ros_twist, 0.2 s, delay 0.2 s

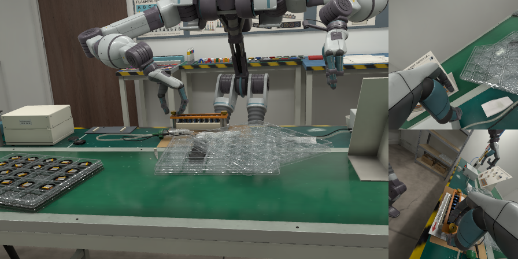R 533 -118 87, 1 0 -100, -6 100 0, 32, tips 21 32 153, 34 84 155, 9 84 154. L 580 480 208, 1 0 -100, -98 -17 -1, 30, tips 22 -23 153, 22 -93 155, 9 -54 92. Base. Camera 1962 519 441, -90 -35 -27, -34 94 -6

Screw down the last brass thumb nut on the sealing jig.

right_twist: {linear: {x: 0.000, y: 0.000, z: 0.000}, angular: {x: -0.01, y: -0.01, z: 1.68}}
right_gripper: {position: 0.023}
right_thumb: {thumb_x: 0.000, thumb_y: 0.019, thumb_z: 0.000}
right_index: {index_x: 0.000, index_y: -0.024, index_z: 0.000}
right_middle: {middle_x: 0.000, middle_y: -0.022, middle_z: 0.000}
left_twist: {linear: {x: 0.000, y: 0.000, z: 0.000}, angular: {x: 0.00, y: 0.00, z: 0.00}}
left_gripper: {position: 0.030}
left_thumb: {thumb_x: 0.000, thumb_y: 0.000, thumb_z: 0.000}
left_index: {index_x: 0.000, index_y: 0.000, index_z: 0.000}
left_middle: {middle_x: 0.000, middle_y: 0.000, middle_z: 0.000}
cmd_vel: {linear: {x: 0.000, y: 0.000}, angular: {z: 0.00}}
